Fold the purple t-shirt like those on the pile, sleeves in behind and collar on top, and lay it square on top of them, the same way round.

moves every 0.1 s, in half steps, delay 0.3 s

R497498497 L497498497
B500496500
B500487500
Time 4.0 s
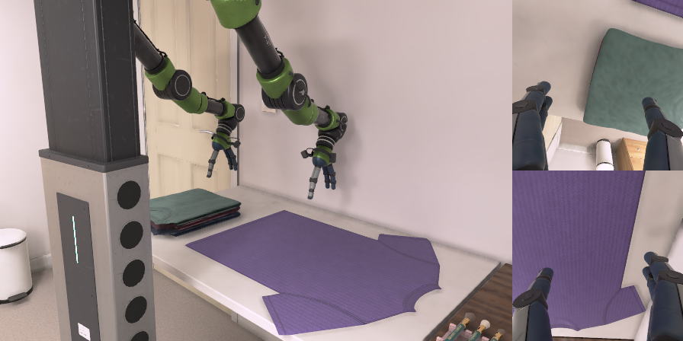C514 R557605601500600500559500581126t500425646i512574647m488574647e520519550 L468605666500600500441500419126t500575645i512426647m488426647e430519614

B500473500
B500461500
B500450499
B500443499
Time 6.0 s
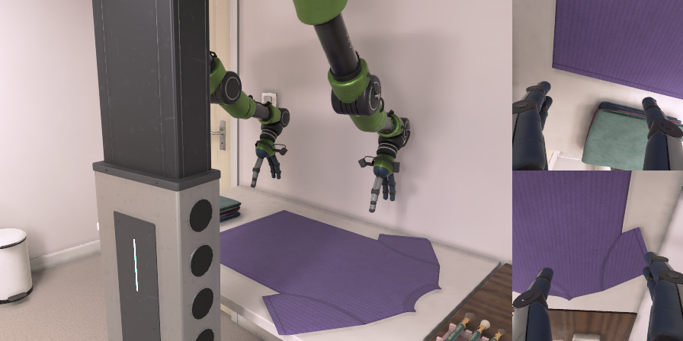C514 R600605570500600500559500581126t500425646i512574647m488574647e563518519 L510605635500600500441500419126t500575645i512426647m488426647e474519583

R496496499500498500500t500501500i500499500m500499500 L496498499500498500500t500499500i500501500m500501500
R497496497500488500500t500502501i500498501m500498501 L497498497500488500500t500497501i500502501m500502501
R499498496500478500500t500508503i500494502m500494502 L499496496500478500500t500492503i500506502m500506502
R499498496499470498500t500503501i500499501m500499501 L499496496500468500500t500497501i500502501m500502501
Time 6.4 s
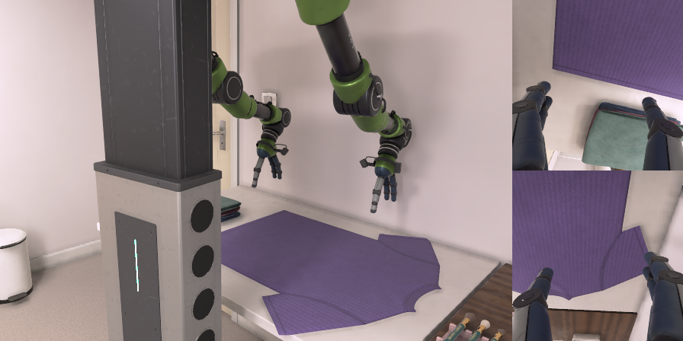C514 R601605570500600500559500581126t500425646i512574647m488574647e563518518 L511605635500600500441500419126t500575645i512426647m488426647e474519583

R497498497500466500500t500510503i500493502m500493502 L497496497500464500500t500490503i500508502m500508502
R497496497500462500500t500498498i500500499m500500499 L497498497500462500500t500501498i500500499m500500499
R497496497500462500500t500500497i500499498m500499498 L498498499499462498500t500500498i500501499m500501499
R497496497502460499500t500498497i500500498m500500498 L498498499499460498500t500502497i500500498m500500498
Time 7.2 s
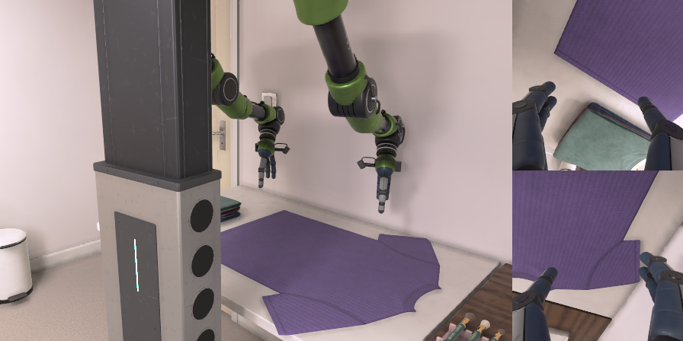C514 R600605570500600500527500596119t500432645i512568647m488568647e560520519 L511605635500600500473500404118t500568646i512433647m488433647e471520584

R499496498500458500500t500504501i500498501m500498501 L502496501502456499500t500496500i500504500m500504500
R499498498500458500500t500512502i500490502m500490502 L502496501500456500500
R499496498500458500500t500503499i500497499m500497499 L502496501500456500500t500502499i500499499m500499499
R499496498500456500500 L504496501500456500500t500488501i500508501m500508501
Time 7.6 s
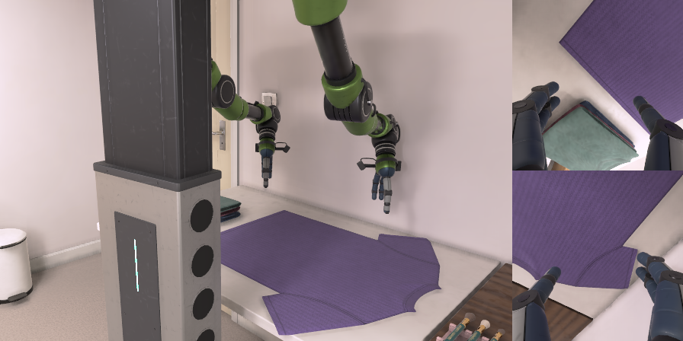C514 R601605570500600500503500600110t500437646i512564647m488564647e557522518 L511605635500600500498500400102t500558647i512439648m488439648e468521583

R502496499499456498500t500499498i500501498m500501498 L505496503500456500500t500497499i500503499m500503499
R502496501499454498500i500497499m500497499 L505496503499454498500i500503499m500503499
R502496501499454498500t500506501i500496501m500496501 L505496505501454498500t500498500i500502500m500502500
R502496501500454500500t500503500i500497500m500497500 L508496506501454498500t500500499i500502500m500502500
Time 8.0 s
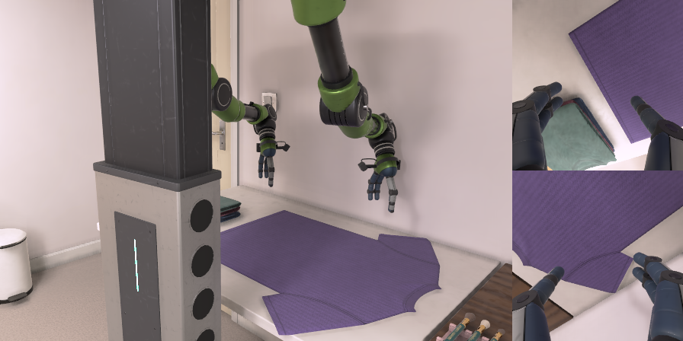C514 R601605570500600500481500598100t500442646i512559647m488559647e555525516 L512605636500600500520500402099t500558646i512441647m488441647e466523582

R505496503500456500500t500506501i500496501m500496501 L508496506500454500500t500494500i500504500m500504500
R505496503500454500500t500514500i500488501m500488501 L510496507500454500500t500499500i500502500m500502500
R507496504500454500500t500503500i500496500m500496500 L511494509500454500500t500493500i500504500m500504500
R508496506502454499500t500499499i500498499m500498499 L511494509502454499500t500486500i500510500m500510500
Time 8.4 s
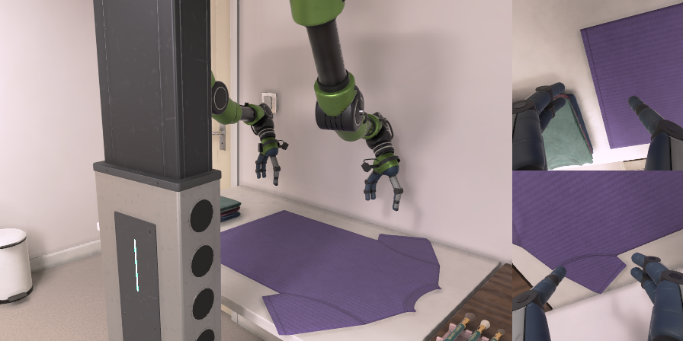C514 R602604571500600500453500588093t500445646i512556647m488556647e552527513 L514604637500600500549500413091t500554646i512446647m488446647e463526580

R510496507502454499500t500504499i500498499m500498499 L511494509500452500500t500498500i500504500m500504500
R510496507502454499500t500511499i500493500m500493500 L513496509500452500500t500497500i500504500m500504500
R513494509499454498500t500500499i500500499m500500499 L514494513500452500500t500504500
R513494511499454498500t500497500i500498500m500498500 L515494515502454499500
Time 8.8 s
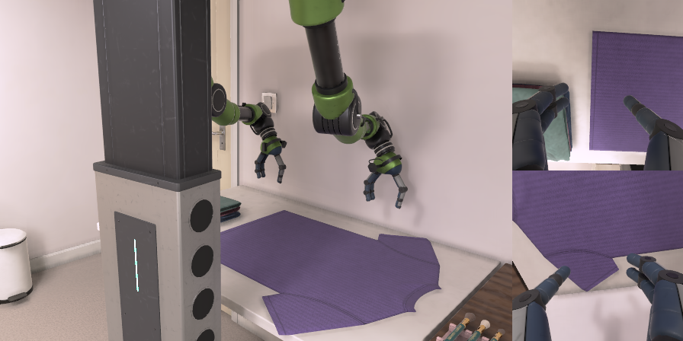C514 R603604572500600500431500572083t500450646i512550647m488550647e550530511 L516604639500600500570500429074t500544646i512453647m488453647e462527578

R514494513500454500500t500497500i500498500m500498500 L516494514502454499500t500500499i500502500m500502500
R516494514500456500500 L516494514502454499500t500495500i500502500m500502500
R519494515502456499500t500503500i500496500m500496500 L516494514501454498500t500497500i500503500m500503500
R521494517502456499500t500504500 L516494514501454498500t500495500i500504500m500504500
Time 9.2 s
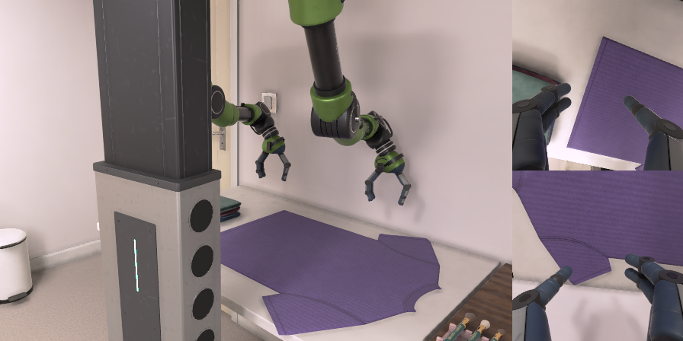C514 R605603574500600499414500551076t500454645i512547647m488547647e549531509 L518603642500600500587500451075t500546646i512454647m488454647e461529577

R521494517502454499500t500511499i500493499m500493499 L516494514500454500500t500488499i500510499m500510499
R522494519502456499500t500503500i500498500m500498500 L519494515500456500500t500498500i500501500m500501500
R524494520502456499500t500511499i500491499m500491499 L519492515500456500500t500491499i500507499m500507499
R525494522500458500500t500499500i500498500m500498500 L519492515502456499500t500503500i500501500m500501500
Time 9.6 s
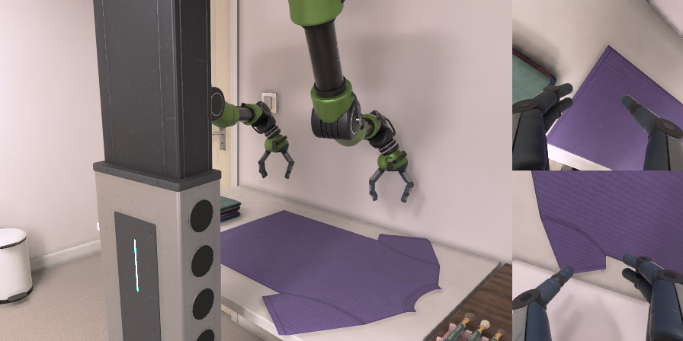C514 R608603577500600500405500530070t500456645i512543647m488543647e549532508 L521603644500600500596500474069t500543645i512457647m488457647e461530575

R525494522500456500500t500501500i500497500m500497500 L517492516502456499500t500500501i500503500m500503500
R525494522499458498500t500498501 L516494514502458499500
R527494521501458498500t500502501i500497501m500497501 L516494514502458499500t500498500i500503500m500503500
R527494521502460499500t500505500i500497500m500497500 L516494514500458500500t500495499i500504500m500504500
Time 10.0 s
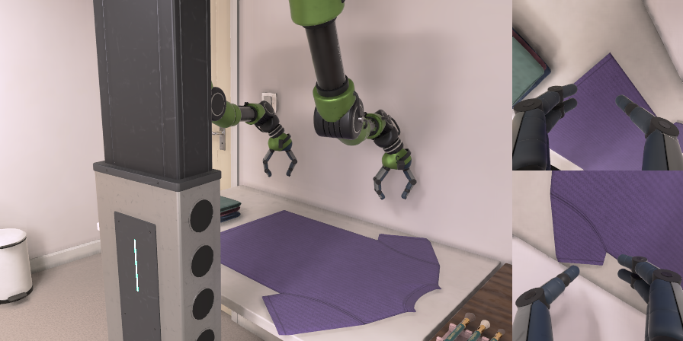C514 R613602581500600500400500501056t500464645i512537646m488537646e550531508 L524602647500600499600500503056t500536645i512463646m488463646e462530574

R525494522502460499500t500503500i500497500m500497500 L514494513500458500500t500496499i500503500m500503500
R524494520502460499500t500505499i500496499m500496499 L514494513500460500500t500495500i500504500m500504500
R522494519502460499500t500511498i500491499m500491499 L512496511502460499500t500489498i500509499m500509499
R521494517502462499500t500502500i500499500m500499500 L511496509502462499500t500498500i500502500m500502500
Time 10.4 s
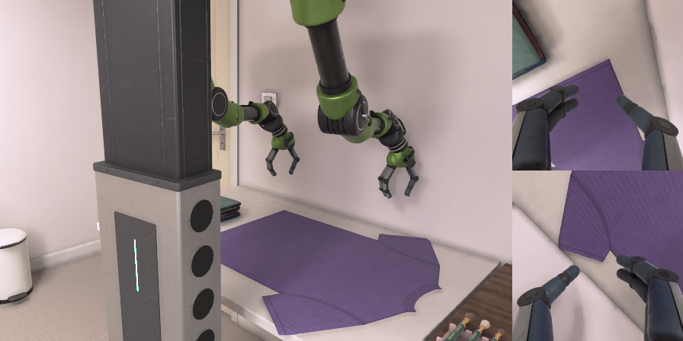C514 R617601584500600499402500480053t500465646i512535647m488535647e553529509 L527601650500600500597500525053t500535645i512465646m488465646e463530574

R516496514500464500500t500508498i500493499m500493499 L508496506502462499500t500492498i500507499m500507499
R513496509500464500500t500498501i500499501m500499501 L505496503500464500500t500502501i500501500m500501500
R508496506500466500500t500504500i500496500m500496500 L502496501500466500500t500502501
R505496503502476499500t500497502i500501501m500501501 L502498499500476500500i500499501m500499501
